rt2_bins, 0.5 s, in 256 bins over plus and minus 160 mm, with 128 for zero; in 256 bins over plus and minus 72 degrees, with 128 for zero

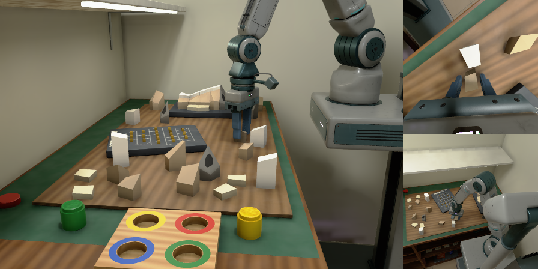R 397 202 35, 0 1 -100, 44 90 0, 42. Base. Camera 365 1185 334, 14 -94 -30, -99 -14 0

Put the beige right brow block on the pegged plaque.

0 128 128 132 128 128 128 255 128 128 128
